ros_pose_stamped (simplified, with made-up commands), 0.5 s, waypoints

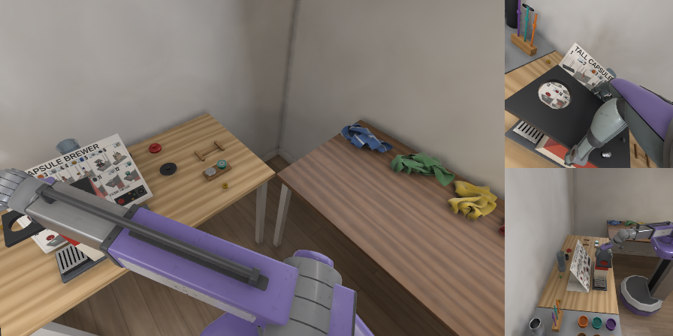R 661 416 286, 1 2 -100, 99 11 1, 93, tips 15 -20 119, 22 110 116, 5 110 121, -12 111 117, -28 101 99. Base. Camera 22 130 894, 55 -36 -75, -55 -84 0
pose: {position: {x: 0.6612, y: 0.4165, z: 0.2862}, orientation: {x: -0.666, y: -0.746, z: -0.009, w: 0.004}}
gripper: {position: 0.0931}
thumb: {thumb_x: 0.0152, thumb_y: -0.0199, thumb_z: 0.1188}
index: {index_x: 0.0223, index_y: 0.1104, index_z: 0.1156}
middle: {middle_x: 0.0047, middle_y: 0.1100, middle_z: 0.1214}
ring: {ring_x: -0.0121, ring_y: 0.1113, ring_z: 0.1172}
little: {little_x: -0.0282, little_y: 0.1008, little_z: 0.0986}
base: {forward: 0.0000, left: 0.0000, turn_left: 0.000}

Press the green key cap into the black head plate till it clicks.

pose: {position: {x: 0.6608, y: 0.4163, z: 0.3449}, orientation: {x: -0.666, y: -0.746, z: -0.009, w: 0.004}}
gripper: {position: 0.0928}
thumb: {thumb_x: 0.0153, thumb_y: -0.0234, thumb_z: 0.1147}
index: {index_x: 0.0213, index_y: 0.1163, index_z: 0.1104}
middle: {middle_x: 0.0046, middle_y: 0.1185, middle_z: 0.1144}
ring: {ring_x: -0.0120, ring_y: 0.1188, ring_z: 0.1114}
little: {little_x: -0.0282, little_y: 0.1123, little_z: 0.0909}
